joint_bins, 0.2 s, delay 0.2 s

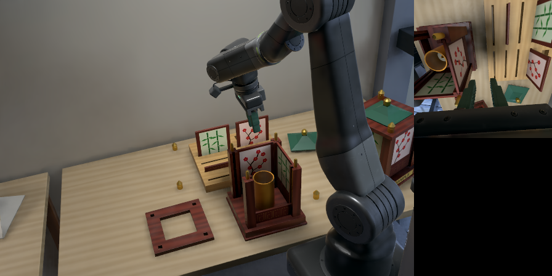R joints -21 26 93 -7 64 -62, 489 67 223, -2 -13 -99, 100 -6 -1, 26. Torso joints 450. Camera -479 452 899, 80 -20 -56, -31 -95 -10

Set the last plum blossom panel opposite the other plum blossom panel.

142 149 99 136 132 110 60 128
